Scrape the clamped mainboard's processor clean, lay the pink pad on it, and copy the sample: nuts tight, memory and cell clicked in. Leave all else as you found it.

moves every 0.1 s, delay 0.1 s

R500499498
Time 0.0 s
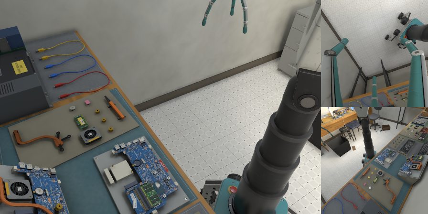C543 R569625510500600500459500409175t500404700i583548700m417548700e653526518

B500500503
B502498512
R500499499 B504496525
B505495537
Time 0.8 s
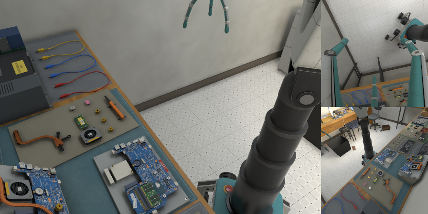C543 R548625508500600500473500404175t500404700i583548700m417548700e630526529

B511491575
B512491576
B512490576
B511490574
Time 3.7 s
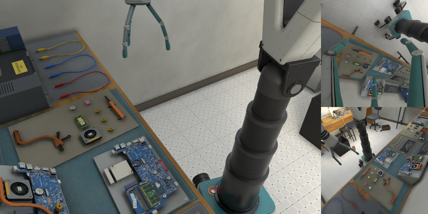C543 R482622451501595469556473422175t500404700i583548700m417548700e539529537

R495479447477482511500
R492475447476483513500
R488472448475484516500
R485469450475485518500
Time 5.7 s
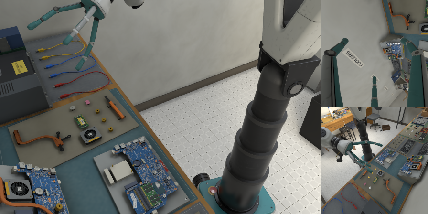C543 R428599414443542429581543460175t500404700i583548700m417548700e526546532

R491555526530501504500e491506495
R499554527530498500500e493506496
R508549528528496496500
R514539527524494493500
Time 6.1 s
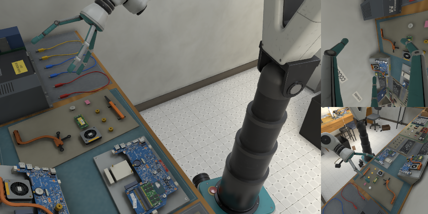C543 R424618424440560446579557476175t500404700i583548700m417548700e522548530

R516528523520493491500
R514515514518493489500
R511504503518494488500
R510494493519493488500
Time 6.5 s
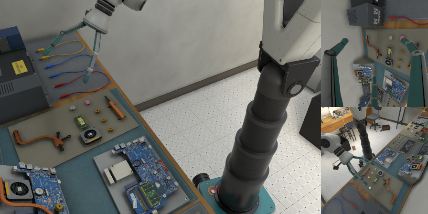C543 R429628432451576458585552494175t500404700i583548700m417548700e521547530

R513488488519491487500
R518484488518489487500
R523482490518488487500
R526480491517486487500
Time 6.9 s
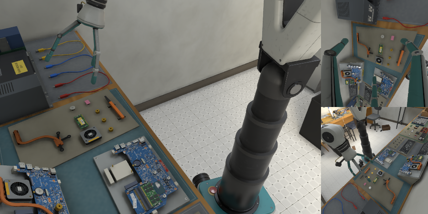C543 R434626430466589471591539513175t500404700i583548700m417548700e512546525

R528479493516485488500
R529479494515485488500e481485487
R529479497514485489500e483486487
R528478498512486490500
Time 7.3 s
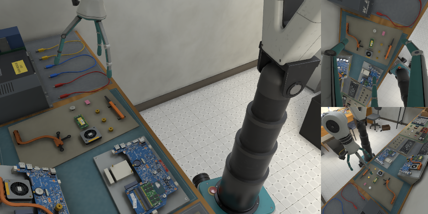C543 R443620429482597483591522534175t500404700i583548700m417548700e505543519

R525479499511487491500
R523481500510488492500
R520483501509489493500
R517485501507491494500
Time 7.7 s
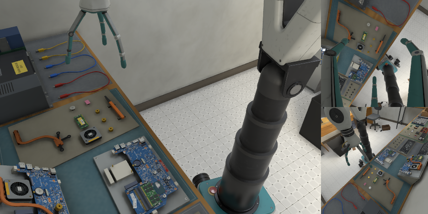C543 R452614429494600494587509549175t500404700i583548700m417548700e500539515

R513488501505493495500
R510491500504495496500
hold
hold
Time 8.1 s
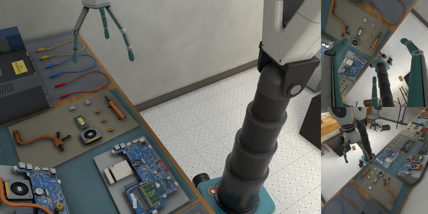C543 R456611430500600499583501556175t500404700i583548700m417548700e497537513

R502498500
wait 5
R502498498
hold
hold
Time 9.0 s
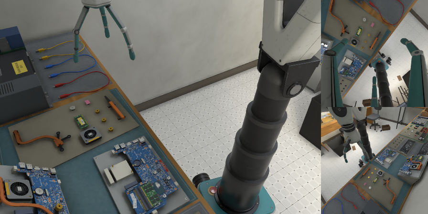C543 R457610430500600500582500557175t500404700i583548700m417548700e497537512

R502498498
hold
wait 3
R502503499e503509503
R502509499e502519502
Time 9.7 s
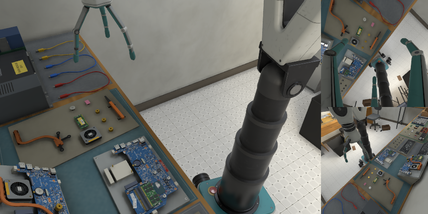C543 R457610430500600500582500557175t500404700i583548700m417548700e497537512

R502516500e502530502
R501522500e502538502
R501528500e502542502
R501534499e502545502
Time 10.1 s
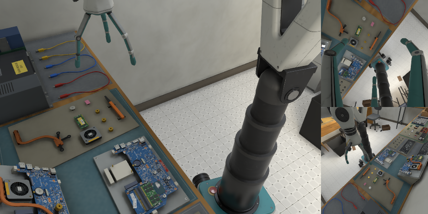C543 R457616430500600500582500557175t500404700i583548700m417548700e497545512

R501533499e502543502
R501529499e501537502
R501527499e501536502
R501527499e501536502
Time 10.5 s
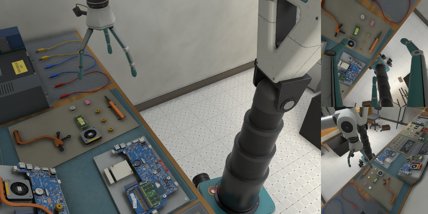C543 R457626430500600500582500557175t500404700i583548700m417548700e497559512

R502527499e501535502
R501525499e500533502
R501527499e500534502
R501527499e500536502
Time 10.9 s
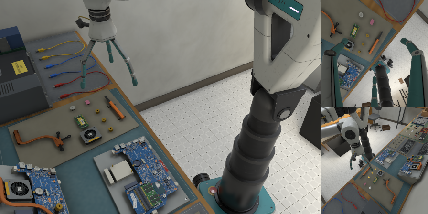C543 R457635430500600500582500557175t500404700i583548700m417548700e496570512

R501528500e500536502
R501528500e500536502
R502527499e499535502
R502527499e499536502
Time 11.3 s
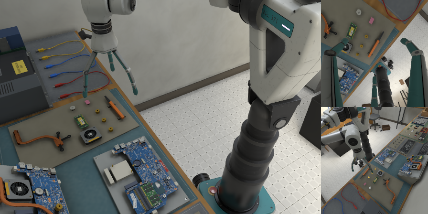C543 R457646430500600500582500557175t500404700i583548700m417548700e496582512

R501528499e499537502
R501527500e499536502
R501524500e498535502
R502520499e497534502
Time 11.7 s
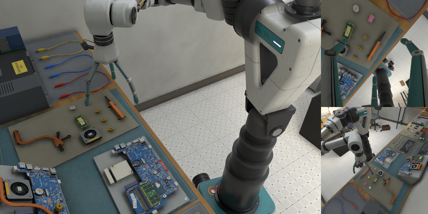C543 R457655430500600500582500557175t500404700i583548700m417548700e495594512

R502514499e498529501
Re500520501
hold
hold
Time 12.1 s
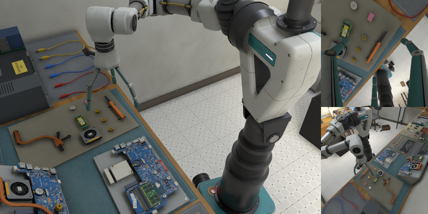C543 R457659430500600500582500557175t500404700i583548700m417548700e493604512

hold
hold
hold
hold
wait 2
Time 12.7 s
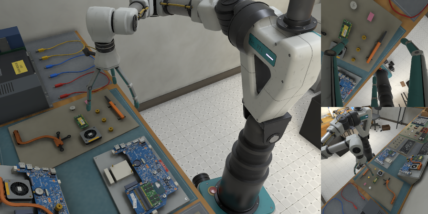C543 R457660430500600500582500557175t500404700i583548700m417548700e493604512

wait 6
Rt500507500i494497500m506497500
Rt500510501i490495502m510495502
Rt500531506i472484507m528484507
Rt500532506i472484506m528484506
Rt500532504i472483504m528483504
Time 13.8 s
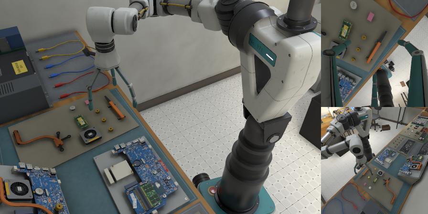C543 R457660430500600500582500557152t500418702i571542702m429542702e494604512

Rt500529500i476486500m524486500
Rt500523498i480488498m520488498
Rt500518497i484491497m516491497
Rt500513495i488493496m512493496
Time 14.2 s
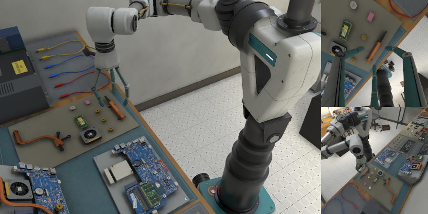C543 R457660430500600500582500557070t500460705i536521705m464521705e493604512

Rt500511496i490494496m510494496
Ri493496496m507496496
Rt500503499i496498498
hold
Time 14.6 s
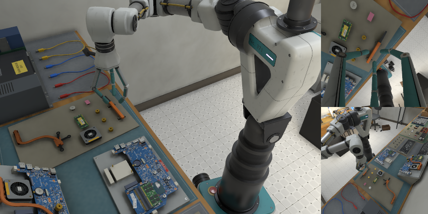C543 R457660430500600500582500557038t500475700i522513700m478513700e493604512

hold
R502500498
R504502498
R504505498
R503508498
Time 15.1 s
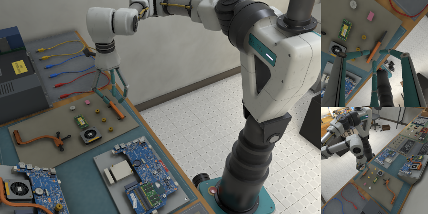C543 R458660430500600500582500557036t500476700i521512700m479512699e493605512

R502507499
hold
R501501499
R501500499
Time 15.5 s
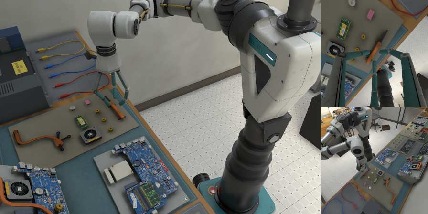C543 R458663430500600500582500557036t500476700i521512700m479512699e494606512

hold
hold
hold
R501509499
R501519499
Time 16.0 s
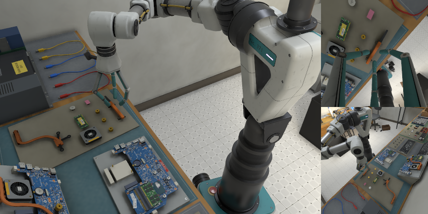C543 R458663430500600500582500557036t500476700i521512700m479512699e494606512

R501524499
R501521500500500501500
R502513499
R502506499
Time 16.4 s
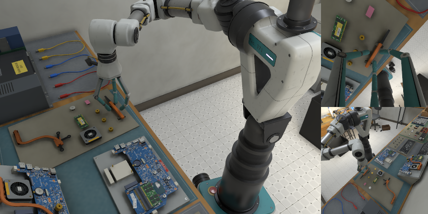C543 R458670430500600500582500557036t500476700i521512700m479512699e495608512

hold
hold
hold
Rt500506501
Rt500510499
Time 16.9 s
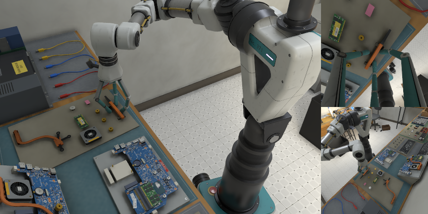C543 R458671430500600500582500557036t500476700i521512700m479512699e495609513

Rt500510498
R501499500t500511497
Rt500510498
Rt500508499
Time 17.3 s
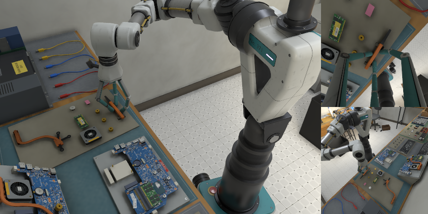C543 R458671429500600500582500557028t500488698i521512700m479512699e495609513

Rt500508499m500499501
Rt500509498i501497500m500498501
Ri501495499m500496501
Ri501493499m500494500
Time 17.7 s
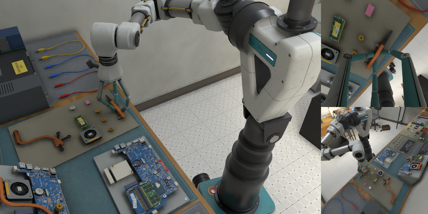C543 R458671430500600500582500557026t500493698i521514700m479514700e495609513

Ri501491498m500491499
Ri500489499m500490498
R501499499
hold
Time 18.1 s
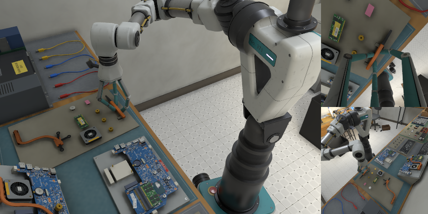C543 R458671430500600500582500557026t500492699i522512699m479513700e495609513

R501493499
R501482499
R501469498
R502460498
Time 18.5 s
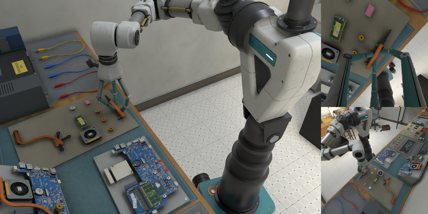C543 R458670430500600500582500557025t500491699i522511700m479512700e495608513

R506458489498500499500
R513459476496500497500
R521467460493500494500
R527479445491500492500
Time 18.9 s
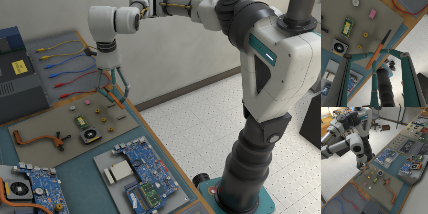C543 R459657427500600498583501556025t500491699i522511700m479512700e492605511

R532489436490501491500
R534494432489501491500e476512468
R535496430488501491500e478513467
R536496430488501491500
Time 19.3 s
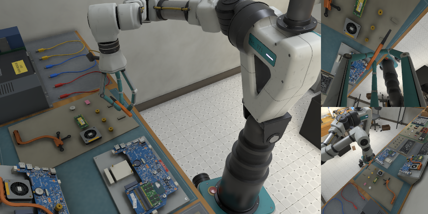C543 R469652407509599487583499556025t500491699i522511700m479512700e483607500

R536496430488501491500
R536496430488501490500
R535497430488501490500
R535497430487501490500
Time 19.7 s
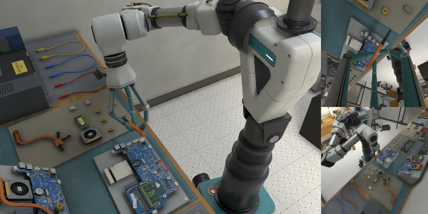C543 R481651383519595475583498555025t500491699i522511700m479512700e476612487

R536498430487501491500
R536497430488501491500
R536498431488501491500
R534498432488501491500
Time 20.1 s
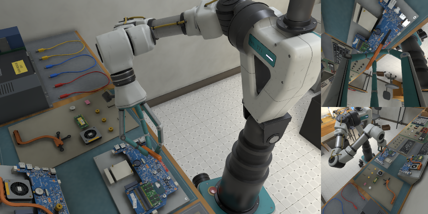C543 R493650359529588462584496555025t500491699i522511700m479512700e472620471

R528502443490501492500
R521508460493501495500
R512511478496501497500
R506509490
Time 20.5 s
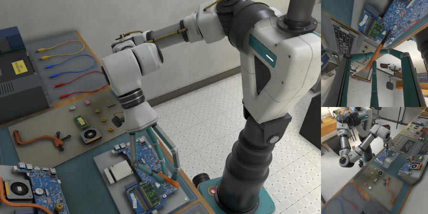C543 R503650339536580453584495555025t500491699i522511700m479512700e472628457

R503504496
R502501498499500500500
hold
hold
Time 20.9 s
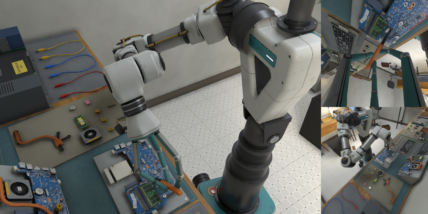C543 R504652337537579451584494554025t500491699i522511700m479512700e473630456

R501499500
hold
hold
R501504498501502500500
R502509497501503501500
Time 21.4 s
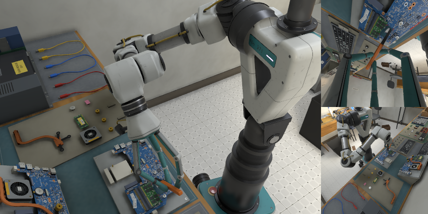C543 R504652337537579450584495554025t500491699i522511700m479512700e473630457

R502513496
R502512496
R503509495
R505504493
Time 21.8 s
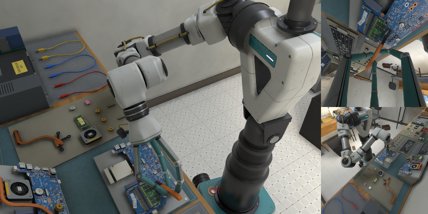C543 R504656336535579450585495552025t500491699i522511700m479512700e474632457

R506501491
R507500489
R507500489
R507500489
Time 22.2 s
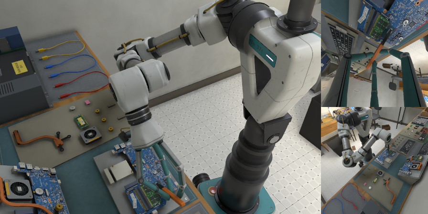C543 R506657333535579450585495552025t500491699i522511699m479512700e474633454

R507500490
R506499490
R504495494
R502492499
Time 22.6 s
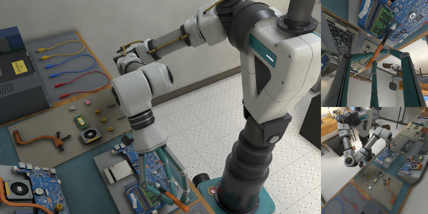C543 R508657330535579450585495552025t500491699i522511699m479512700e474633451

R498491507
R495493513
R492497517
R492501516
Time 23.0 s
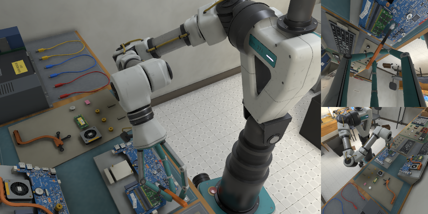C543 R507655332535579450585495552026t500491699i522511700m479512700e473632452

R495505511
R499508504
R502507498
R504504493
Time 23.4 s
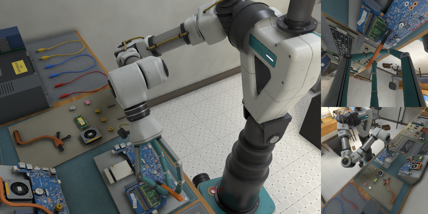C543 R505656336535579450585495552026t500491699i522511700m479512700e474632457

R506501491
R507500490
R507500489
R507500489
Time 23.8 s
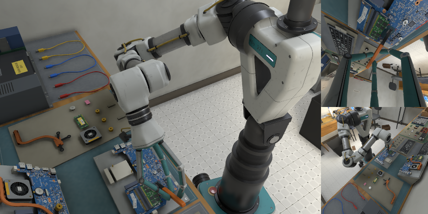C543 R506657333535579450585495552026t500491699i522511699m479512700e474633454

R507500489
R506499490
R504495494
R502492499
